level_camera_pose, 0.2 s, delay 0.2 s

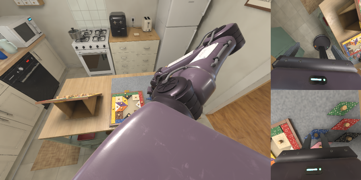R 153 660 442, 2 98 17, 99 0 -14, 32. L -504 266 -15, 0 100 0, 54 0 84, 110. Base. Head -57 52. Camera 718, 0 79 61, 100 0 0
R538665360502598517599500486032 L374567246500600500554500584110 B500500500 E500500

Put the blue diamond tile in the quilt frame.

R538670360503598517599499486008
